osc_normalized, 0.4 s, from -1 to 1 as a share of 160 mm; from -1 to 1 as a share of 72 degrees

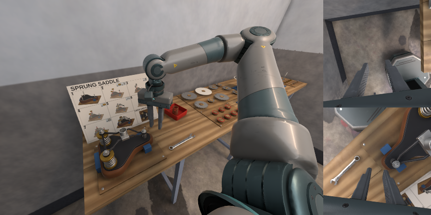R 443 -274 123, 1 1 -100, 84 54 1, 30. L 543 276 184, 0 0 -100, -14 -99 1, 44. Base. Head -38 35. Camera 124 -54 488, 64 -51 -57, -62 -79 0

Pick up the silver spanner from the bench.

[-0.265, -0.437, -0.199, -0.003, 0.002, -0.257, 0.53, 0.002, -0.008, 0.001, 0.000, 0.000, 0.000, 0.31, 0.000, 0.000, 0.000, 0.000, 0.000]
